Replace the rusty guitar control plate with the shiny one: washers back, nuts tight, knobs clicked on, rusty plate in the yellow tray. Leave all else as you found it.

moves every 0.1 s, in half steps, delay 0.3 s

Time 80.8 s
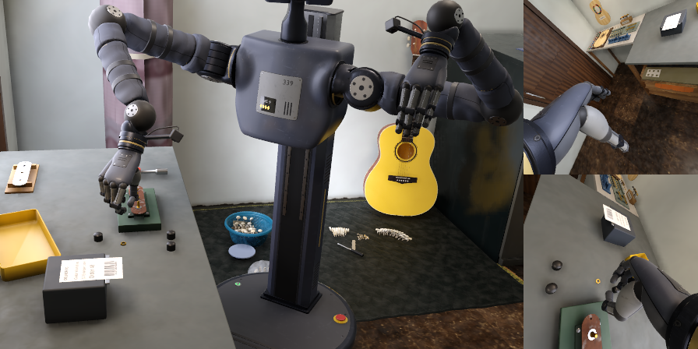C523 R431666574500600500463500407007t518531607i518563608m506543574r490540566l478539559e405577657 L580597556500600500545500589096t515512623i521394624m504394625r487393622l472396602e646601605

R502502563503590501500e523500462
R503504564503590501500e521500466
R502506567502588499500e517508470
R502510567502584499500e509512480
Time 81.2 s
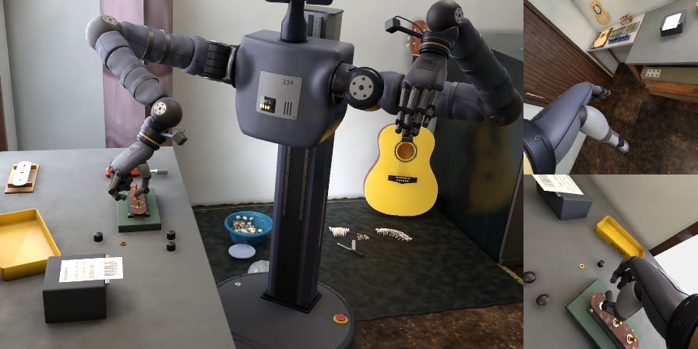C523 R431665587500600499413500451007t518531607i518563608m506543574r490540566l478539559e403584656 L580597556500600500545500589096t515512623i521394624m504394625r487393622l472396602e646601605

R502516553504566500500e505512485
R501522532504546500500
R501516516502526499500
R500508507
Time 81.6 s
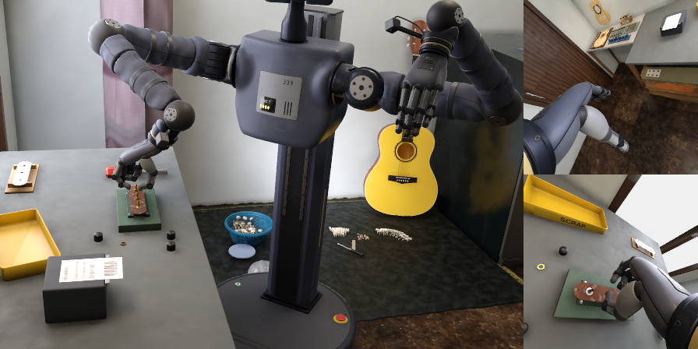C523 R432667602500600499401500517007t518531607i518563608m506543574r490540566l478539559e406586650 L580597556500600500545500589096t515512623i521394624m504394625r487393622l472396602e646601605

R501502502502502499500
hold
R500500500
hold
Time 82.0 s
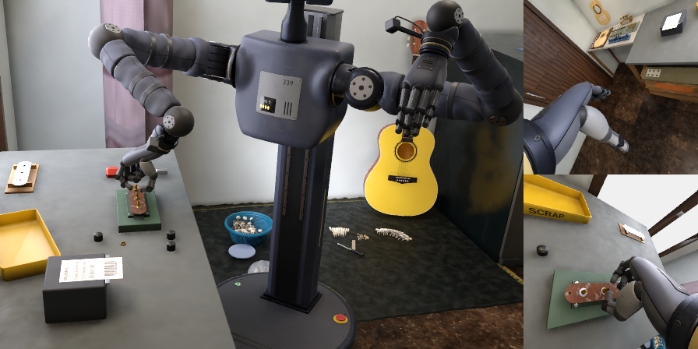C523 R431669604500600499404500528007t518531607i518563608m506543574r490540566l478539559e407587649 L580597555500600500545500589096t515512623i521394624m504394625r487393622l472396602e646601605

hold
R501512502
R501526502500498500500
R500526500
R500518500
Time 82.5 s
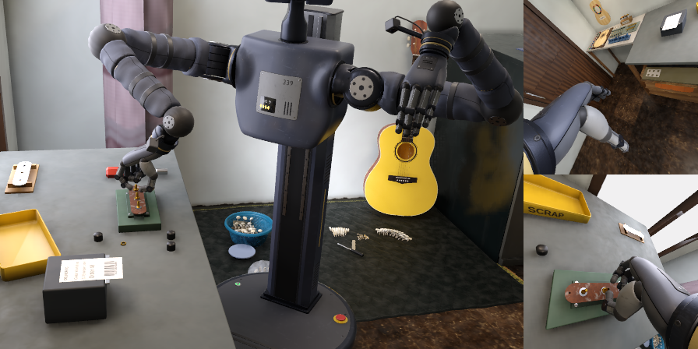C523 R432670604500600500404500529007t518531607i518563608m506543574r490540566l478539559e407588649 L580597556500600500545500589096t515512623i521394624m504394625r487393622l472396602e646601605

R500508500
hold
hold
R500500500500498500500t500505500i500495500
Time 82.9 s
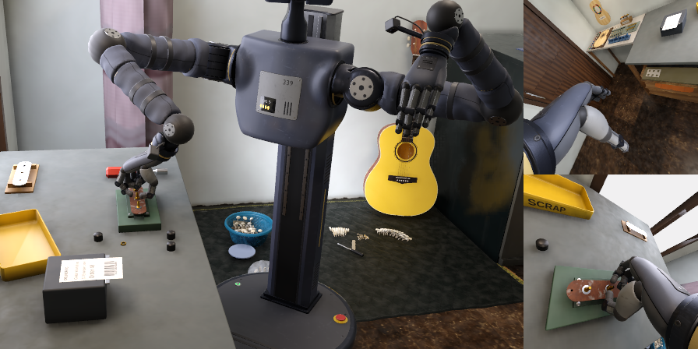C523 R432674604500600500404500528007t518531607i518563608m506543574r490540566l478539559e407591648 L580597555500600500545500589096t515512623i521394624m504394625r487393622l472396602e646601605

R500500500500496500500
R500500500500496500500i501495500
R498500501500494500500t500501500i501495500
R498500501500490500500t500497500i501495500
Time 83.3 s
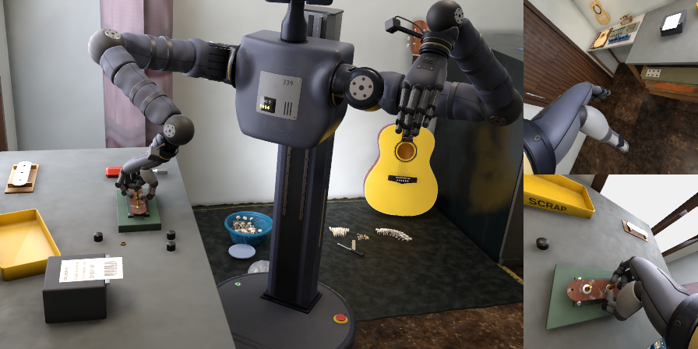C523 R432675604500600500404500526003t518534607i518560608m506543574r490540566l478539559e407591648 L580597555500600500545500589096t515512623i521394624m504394625r487393622l472396602e646601605

R498500501500482500500i500495500
R500500500500466500500t500502498i500497498m500501500r500500499
R502500499500450500500t500504498i500497497m500500498r500501498l501501498e487484525
R502502499500424500500t501505498i501496497m500500497r500500497e468498551
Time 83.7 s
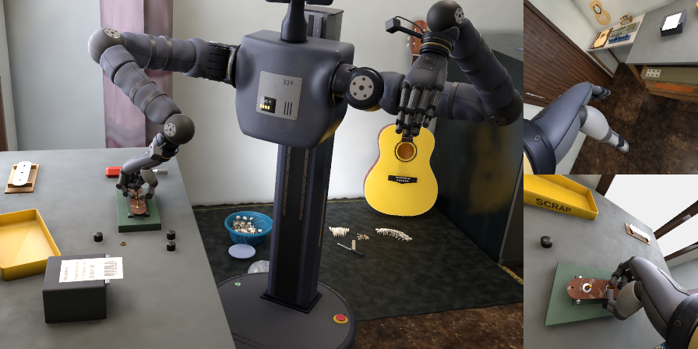C523 R431674604500600500402500518002t518533607i519556609m506543574r490540566l478539559e406590649 L580597556500600500545500589096t515512623i521394624m504394625r487393622l472396602e646601605

R499502498500402500500t500505498i501495497m500500497r500500497l501500497e455514575
R499500498499394498500i501494497m500500497r500500497l500500498e448524601
R502502499499392498500t501505498i501493497m500500497l500500498e450538616
R502502499500392500500t501506497m500500497r500501498l500501498
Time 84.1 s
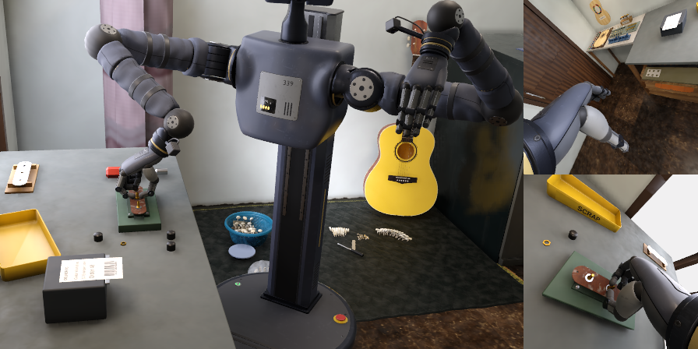C523 R431674604500600500407500463001t517534606i519557608m506543571r490540563l479540557e400590660 L580597555500600500545500589096t515512623i521394624m504394625r487393622l472396602e646601605

R502502499500394500500
R503502501500404500500t502508496i502492496m500501498r500501498l500501498
R501502502499416498500e497486552
R501502502499426498500t502509495i502491495m500501498r499501498l500501498
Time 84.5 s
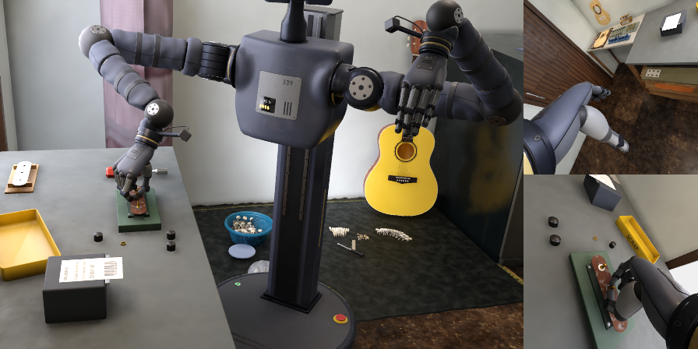C523 R431674604500600501454501411001t517534606i518557608m506543568r490541561l479540555e393595678 L580597556500600500545500589096t515512623i521394624m504394625r487393622l472396602e646601605

R503502501499438498500i501490495m500500497r499501498
R503502501500450500500
R501502502500454500500t502510495m500500498r500501498l500500499e505480490
R500502500500456500500e497510499
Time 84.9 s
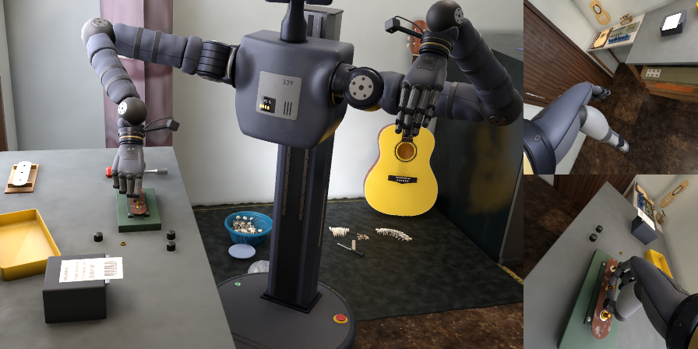C523 R431674603500600500515501401002t517534606i520557608m506545566r490542559l478541553e391592690 L580597555500600500545500589096t515512623i521394624m504394625r487393622l472396602e646601605

R500502500500452500500e492542505
R500502500502446499500
R498502501502442499500
R501502502500438500500
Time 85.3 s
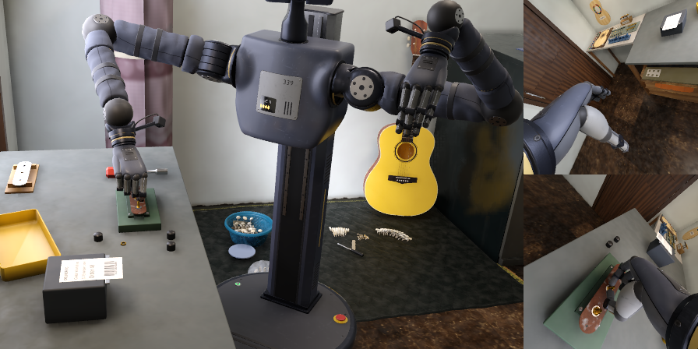C523 R432674603499600500548500413002t517534607i518557608m506544564r490543557l478541552e392589689 L580597555500600500545500589096t515512623i521394624m504394625r487393622l472396602e646601605

R501502502500422500500
R501502502502406499500
R501502502502396499500e514520418
R501502502500392500500
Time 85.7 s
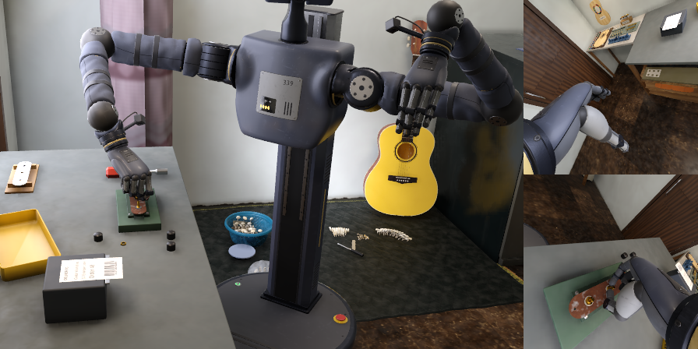C523 R432674603499600500583501444002t517534607i518557608m506544564r490543557l478541552e391598687 L580597556500600500545500589096t515512623i521394624m504394625r487393622l472396602e646601605

R501502502500392500500e530504408
R499502503500392500500
R499502503500390500500e538500417
R499502503501392502500
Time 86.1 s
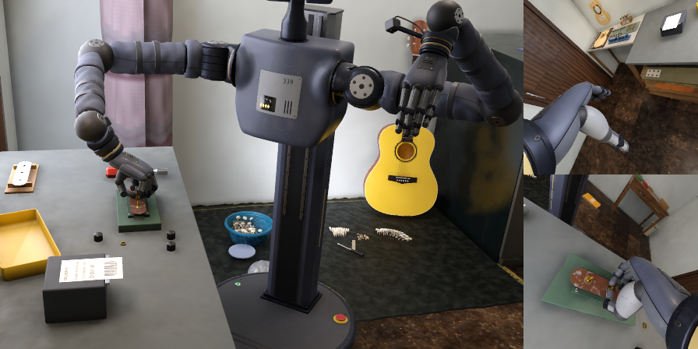C523 R432674604500600500596500530002t517534607i518556608m506544564r490543557l478541552e395603666 L580597556500600500545500589096t515512623i521394624m504394625r487393622l472396602e646601605

R499502503501392502500t503511494m500501499r500501499l500501499e537490439
R499502503501392502500
R498502501501392502500e529484460
R498502501501394502500
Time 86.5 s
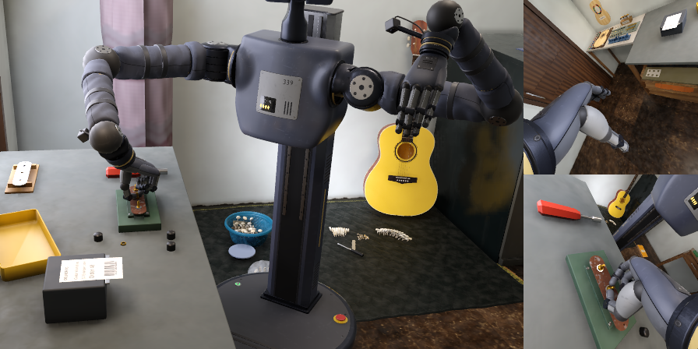C523 R432674604501600499543500591002t517534607i518556608m506545563r490543557l478542552e403602650 L580597555500600500545500589096t515512623i521394624m504394625r487393622l472396602e646601605

R498502501499428503500
R498502501498472501500
hold
hold
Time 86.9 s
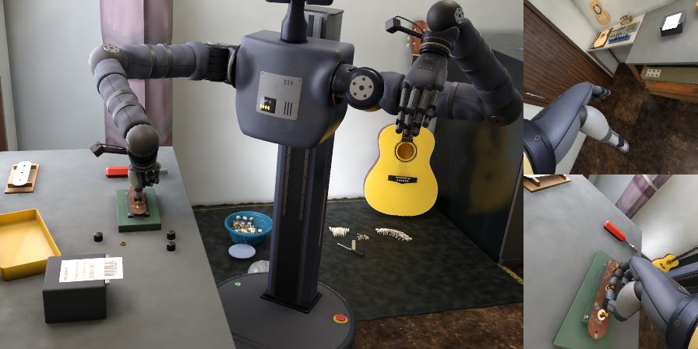C523 R432674605500600500476500597002t518534607i519556608m506545563r490544556l478542551e407600645 L580597556500600500545500589096t515512623i521394624m504394625r487393622l472396602e646601605

R499502498501506502500t501510495i502492496
R499502498501518502500t501504498i501496499
R499502498500554500500t500499500i499500500e494508506
R499502498497592499500t500498500i499502500
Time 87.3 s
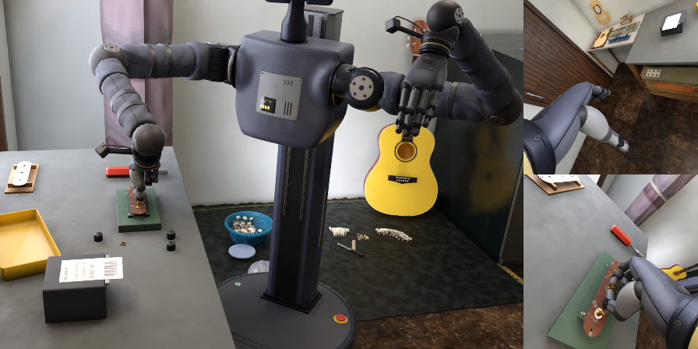C523 R432674605500600500471500596002t518534607i519556608m506545563r490544556l478542551e407599645 L580597556500600500545500589096t515512623i521394624m504394625r487393622l472396602e646601605

R499502498498606501500t500496501i499504500e475512535
R499500498500608500500t500496501
R499500498499608498500t500498500i499504500m500499502r500499502l500499501e466506555
R499500498499608498500t500501499m500498506r500498503l500499502
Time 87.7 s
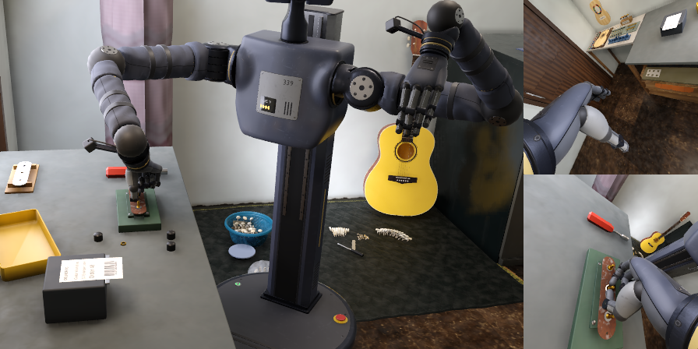C523 R432674604499600500530500595005t518532607i518558608m506545563r490544556l478542551e405602648 L580597555500600500545500589096t515512623i521394624m504394625r487393622l472396602e646601605

R499498498500608500500m500498507r500498507l501498505e462504578
R500500500500608500500m500499507r500499504l501499503e464498586
R499498498497608499500m500500503l501498505
R497498499497608499500m500500502r500500502l500499504e474490594
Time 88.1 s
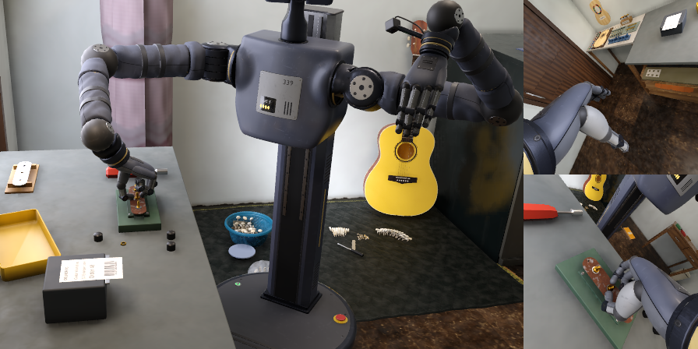C523 R432675604499600501591500542007t518531607i518562608m506543568r490542559l478541553e397603662 L580597555500600500545500589096t515512623i521394624m504394625r487393622l472396602e646601605

R498498501497606499500m500500502
R500498500498602501500r500500502e490476575
R500498500498584501500m500500502r500500502l501500501
R500498500497564499500m500501502
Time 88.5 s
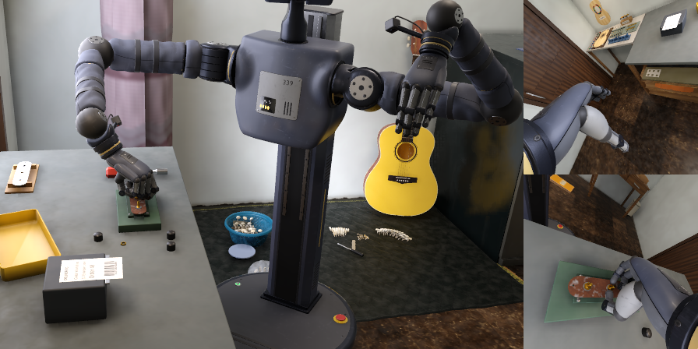C523 R432675604500600501592501462006t518531606i518562608m506543571r490541563l478539558e391601682 L580597556500600500545500589096t515512623i521394624m504394625r487393622l472396602e646601605

R500500500499556498500
R500500500500554500500r500499501
R501500502500554500500e500492512
R501500502502554499500r500499501e497520514
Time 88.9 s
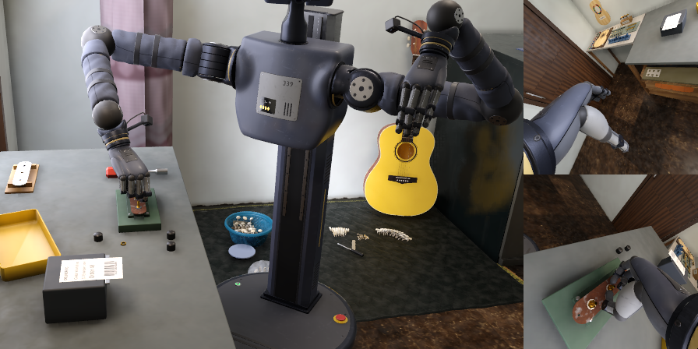C523 R432675603500600500559500419007t518531606i518562608m506543574r490541565l479539559e391596690 L580597556500600500545500589096t515512623i521394624m504394625r487393622l472396602e646600605

R498500501500554500500e495532515
R497500499500556500500
R497500502500566500500
R498500501498574501500
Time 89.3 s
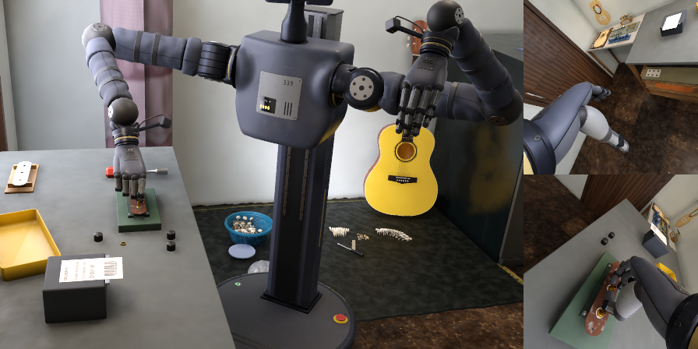C523 R432675604500600501522501402006t517532606i518562608m506544574r490540566l479539559e390598693 L580597555500600500545500589096t515512623i521394624m504394625r487393622l472396602e646601605

R499498498498582501500
R499500498500596500500e508504419
R500500500500606500500
R500500500501608502500e525510390
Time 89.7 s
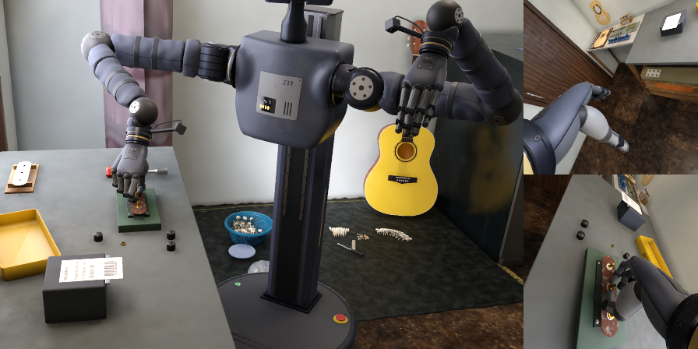C523 R431675604500600500476500403007t518532606i518562608m506544574r490540566l479539559e390601691 L580597556500600500545500589096t515512623i521394624m504394625r487393622l472396602e646601605

R501502502503608501500
R501500502503608501500e539514400
R502500503503610501500e542496410
R504502502503610501500e547466416
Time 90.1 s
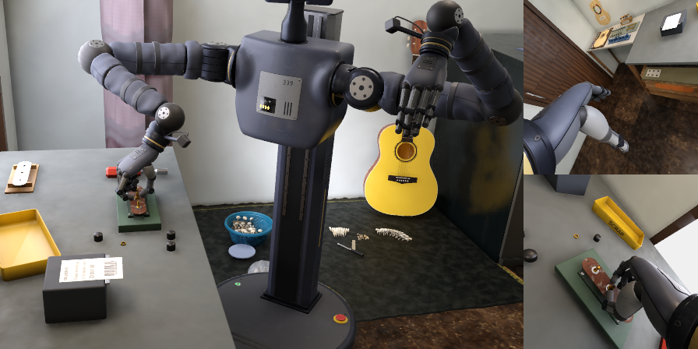C523 R431675604501600499414500449007t518532606i518562608m506544574r490540566l479539559e393603671 L580597555500600500545500589096t515512623i521394624m504394625r487393622l472396602e646601605

R503500501503594501500e544450435
R500496500501554502500
hold
hold
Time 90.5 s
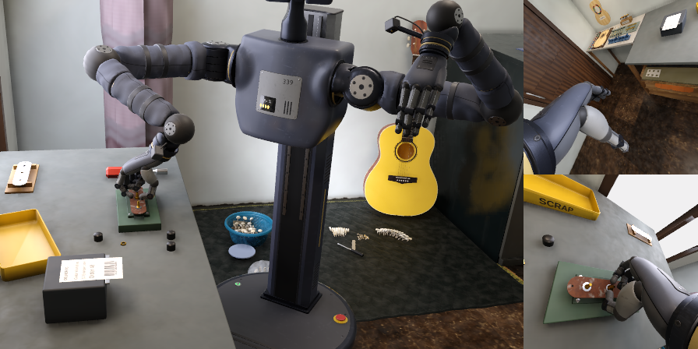C523 R432675604500600500406500535007t518532606i518562608m506544574r490540566l479539559e404599649 L580597555500600500545500589096t515512623i521394624m504394625r487393622l472396602e646601605

hold
R502502499502496499500t500505500i501494500
R502502499502492499500
R500500500500490500500i501494499
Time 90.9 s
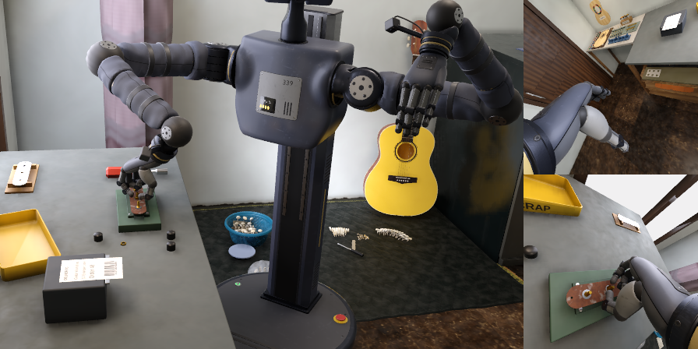C523 R432674605500600500409500542007t518532606i518562608m506544574r490540566l479539559e405598648 L580597556500600500545500589096t515512623i521394624m504394625r487393622l472396602e646601605

R498498501499486498500t500498500i500499499
R498500501499480498500t500500498i500497498r500500499
R498500501500472500500t500503497i501496497m500500497r500500497l500500498e495488510
R500500500500456500500t500505497i501494497
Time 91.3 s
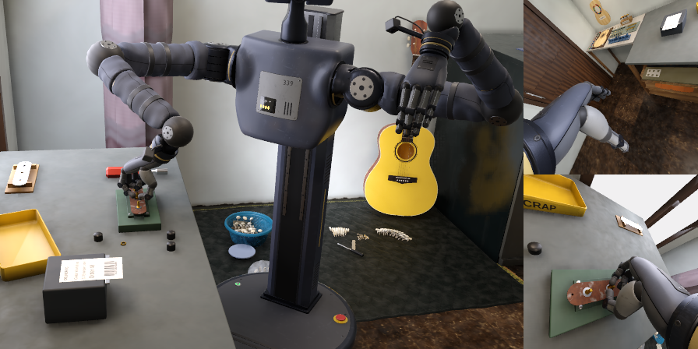C523 R432674604500600500407500536001t518534607i519558609m506544574r490540566l479539559e405598648 L580597556500600500545500589096t515512623i521394624m504394625r487393622l472396602e646601605

R500500500500438500500m500500497r500500497l501500497
R499500498500416500500t501506497m500500497r500500497e478480544
R499500498500400500500m500500497r500500497l501501498
R499500498500394500500i501494497m500500497r500500497l500500498
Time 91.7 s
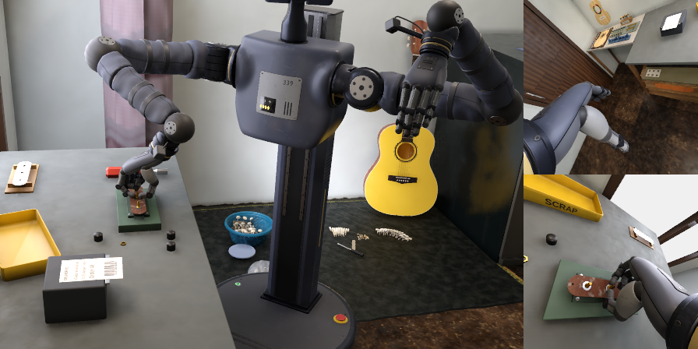C523 R432674604500600500400500508002t517534606i519557607m506544571r490540563l479539557e403596651 L580597555500600500545500589096t515512623i521394624m504394625r487393622l472396602e646601605

R500500500500392500500m500500497r500500497l500500498e459512608
R500500500499392498500
R502500499499394498500m500500497r500501497l500501498
R502502499500404500500e488494578
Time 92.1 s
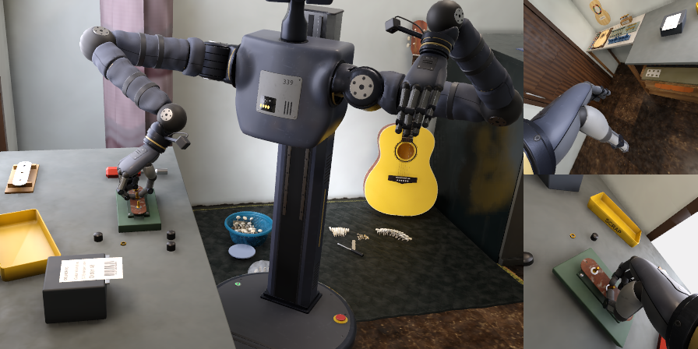C523 R431674604500600501429501430002t517534606i518557608m506544567r490540560l479539554e394594672 L580597556500600500545500589096t515512623i521394624m504394625r487393622l472396602e646601605

R503502501500414500500m500500497l500501498
R503502501500424500500e502472525
R503502501499440498500m500501498r499501499l500501499
R501502502501452497500
